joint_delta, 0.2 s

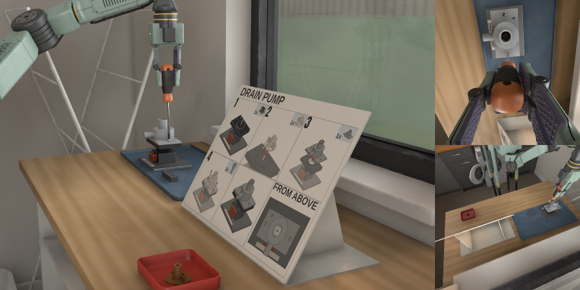R joints -44 120 78 76 63 107 -111, 754 -3 250, 1 0 -100, 95 -31 1, 31. Torso joints 619. Base. Camera -21 -1272 403, 58 78 -22, 80 -60 0

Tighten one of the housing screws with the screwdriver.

R499490494508509500489469 B500500500
